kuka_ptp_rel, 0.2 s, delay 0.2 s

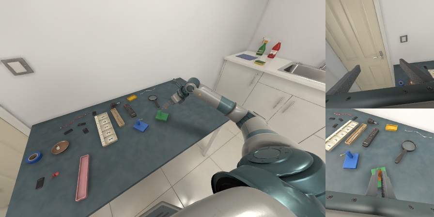R joints 33 56 -26 112 -111 73 9, 642 -332 121, 49 38 -79, 47 -87 -12, 10. L joints 139 -12 73 144 -76 -102 54, 397 513 556, 91 27 -31, 25 -96 -11, 128. Torso joints 703. Base. Head -28 42. Camera 128 -41 634, 65 -35 -67, -47 -88 0

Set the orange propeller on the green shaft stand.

R: PTP_REL {A1 0.26, A2 -0.60, A3 0.29, A4 -0.10, A5 -0.55, A6 1.34, A7 5.33}
R: GRIP(7.2)
